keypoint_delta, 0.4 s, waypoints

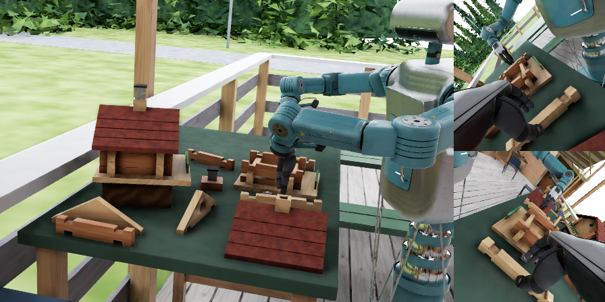R 229 436 1670, 0 100 0, -28 0 -96, 38, tips 15 20 124, 21 73 125, 4 73 125. L 180 434 1269, 0 100 0, -9 0 -100, 37, tips 15 -21 124, 21 -73 126, 4 -73 125. Base. Camera 497, 2 27 96, 100 -8 0

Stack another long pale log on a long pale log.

R500500500498500496501500504t500499500i500500500m500500500 L500520501500499496501499505t500499500i500500500m500501500 B500500500
